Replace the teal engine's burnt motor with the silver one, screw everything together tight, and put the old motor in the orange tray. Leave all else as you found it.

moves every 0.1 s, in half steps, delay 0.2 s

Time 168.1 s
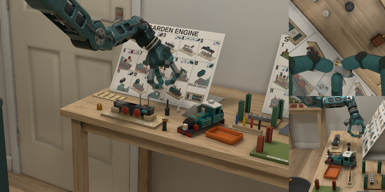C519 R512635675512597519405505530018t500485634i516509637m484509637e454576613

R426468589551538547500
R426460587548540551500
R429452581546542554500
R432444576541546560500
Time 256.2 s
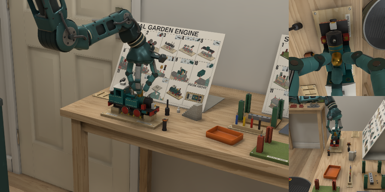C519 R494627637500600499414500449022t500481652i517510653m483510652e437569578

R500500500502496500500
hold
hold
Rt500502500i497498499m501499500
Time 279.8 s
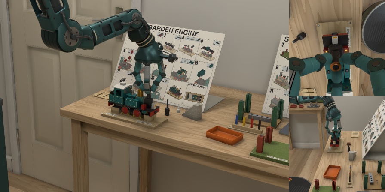C519 R501625633500600500414500450019t500482653i515509652m484509653e440569577

hold
Rt500501500m501500500
Rt500505500i496498500m505497500
hold
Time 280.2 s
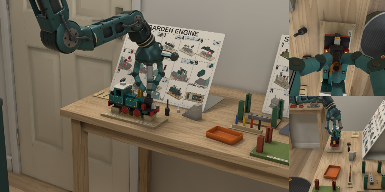C519 R501625633500600499416500446019t500482653i515509652m485509653e440569577

Rt500505500i496497500m505497500
Rt500500499i495497500m505497500
Rm501500500
Rt500505498i496498498m505497497
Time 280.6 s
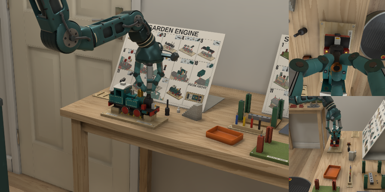C519 R501625633500600500416500446011t500486653i512507653m489507653e440569577

R500500500t500511496i492495494m510494494
Rt500513495i489494492m512493492
R500500500500510500500t500510496i491495494m510494494
R500498500500526500500t500509496i492495495
R498498500500552500500i492495495
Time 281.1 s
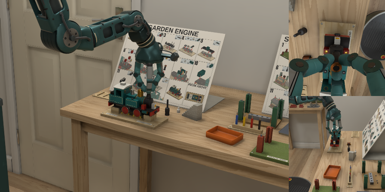C519 R501625633500600500416500446008t500486653i510506652m490506652e440569577

R500500500500580500500i492495495
R500500500500596500500
R502500502500602500500t500510495i490494494m511493493
R502500502500602500500t500511494i489493493m512492492
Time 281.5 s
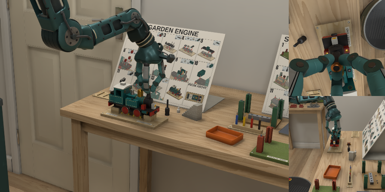C519 R501625633500600500401500486008t500486653i510506652m490506652e441567582

R502498500500602500500t500512494i488492493m513491492
R500498500498602500500i488492493m513491492
R500498500498602502500i488492493m513491492
R500498500500602502500i488492493m513491492
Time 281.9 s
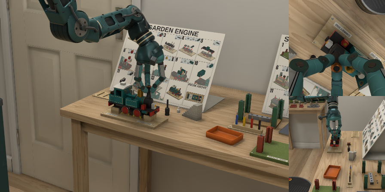C519 R501625633500600501417500555008t500487652i510506652m490506652e447561592

R500498500500602500500
R500498500500602500500
R500498500500602502500
R498498500500602502500i489492493m513491492
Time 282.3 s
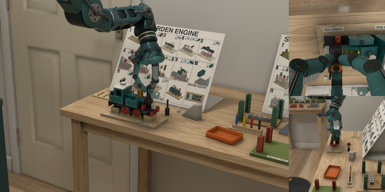C519 R501625633500600500474500597008t500487652i510506652m490506652e457552601

R498498500500602502500i489492493m513491492
R498498500500602500500i489492493m513491492
R498498500500602500500i489492493m513491492
R498498500500602502500i489492493m513491492
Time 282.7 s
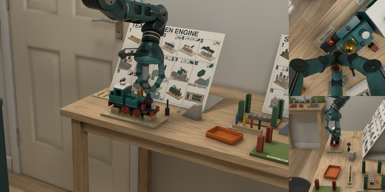C519 R501625633500600500545500590008t500487652i510506652m490506652e468541605

R498498500500602502500i489492493m513491492
R500498502500602500500i489492493m513490492
R498500500500600500500i489492493m513490492
R498498500502600500500i489492493m513490492
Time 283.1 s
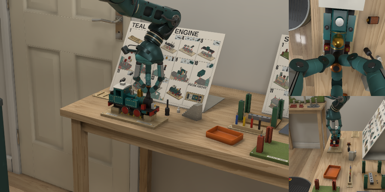C519 R502625633500600499593500537008t500487652i510506652m490506652e471542599

R498498500502602500500i489492493m513490492
R498498502502602500500i489492492m513490491
R498500502500602500500i489492492m513490491
R498500502500602500500i488492492m513490491
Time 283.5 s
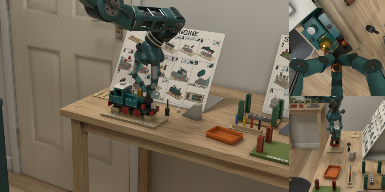C519 R502625633500600500594500467008t500487652i510506652m490506653e465554589

R498500502500602498500i488492493m513490492
R498498502500602498500i488492493m512490492
R500498502500602498500i488492493m512490492
R500500502500602498500i488491493m512490492
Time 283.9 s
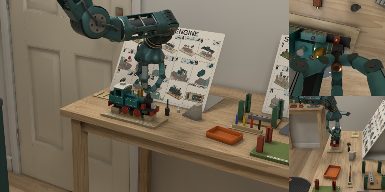C519 R501625633499600499549500413008t500487652i511506652m490506652e454563580

R500500500500602498500i488491493m512490492
R500498500500602498500i488491493m512490492
R500498502498602498500i488491493m512490492
R502498502499578496500i488491493m512490492
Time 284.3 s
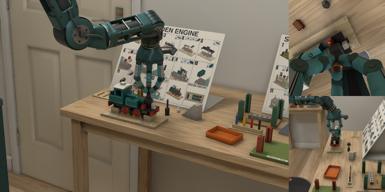C519 R501625633498600500480500402008t500487652i511506652m490506652e445568576

R502498502501538496500i488491492m512490492
Ri488491492m512490492
Ri488491492m512490492
R500498502498500498500t500509496i491493494m510491493
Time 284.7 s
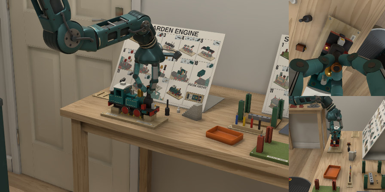C519 R501625633499600501440500420008t500487652i511506652m490506652e441569575

R500498500t500504498i496496497m505496497
R500498500500498500500t500500499i500500501m500500501
R500498500500492500500t500499500i501500500m499501500
R500498500500482500500t500499500i501501500m499501500
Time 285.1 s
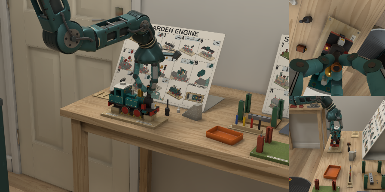C519 R501625633500600500440500420009t500486653i511506652m490506653e441569576

R500500500500458500500t500498500i501501499m498501499
R500500498498426500500t500497500i502501499m498501499
R502500498500406500500t500498500
R502500500500398500500m498501500
